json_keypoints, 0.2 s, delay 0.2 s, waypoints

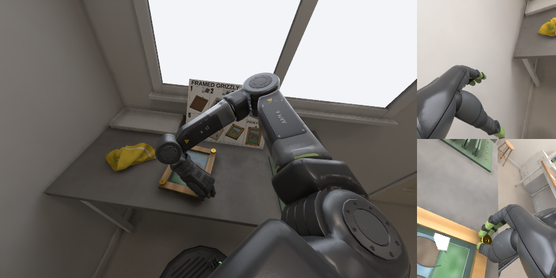R 290 -189 46, 0 0 -100, -86 -51 0, 12, tips 16 30 124, 23 53 124, 5 63 125, -10 41 57, -21 42 51. L 298 407 348, 0 0 -100, -100 0 0, 96, tips 15 12 123, 21 -106 124, 4 -106 125, -13 -107 122, -28 -104 102. Base. Head -36 41. Camera 108 -49 542, 55 -45 -71, -59 -81 6
{"right": {"points": [289.6, -189.8, 166.4, 303.5, -181.1, 46.4, 275.6, -197.7, 46.3], "thumb": [15.6, 30.2, 124.1], "index": [22.9, 52.7, 124.2], "middle": [4.7, 62.5, 125.3], "ring": [-9.6, 41.1, 57.4], "little": [-21.5, 41.7, 51.4]}, "left": {"points": [298.0, 407.2, 468.3, 240.0, 407.1, 348.3, 356.0, 407.1, 348.3], "thumb": [15.0, 12.0, 123.1], "index": [21.1, -105.6, 124.2], "middle": [4.0, -106.2, 125.3], "ring": [-12.6, -106.9, 121.5], "little": [-28.2, -104.4, 102.2]}, "base": [0.0, 0.0, 0.000], "head": [-0.630, 0.707]}

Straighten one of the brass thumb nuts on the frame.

{"right": {"points": [288.9, -190.1, 166.6, 309.0, -177.2, 46.8, 269.3, -201.1, 46.5], "thumb": [15.5, 22.8, 124.2], "index": [23.0, 65.0, 125.3], "middle": [4.7, 71.1, 125.4], "ring": [-9.8, 40.4, 59.7], "little": [-21.2, 41.6, 51.6]}, "left": {"points": [297.8, 407.5, 468.2, 239.8, 407.4, 348.2, 355.8, 407.4, 348.2]}, "base": [0.3, 0.0, 0.001], "head": [-0.627, 0.706]}
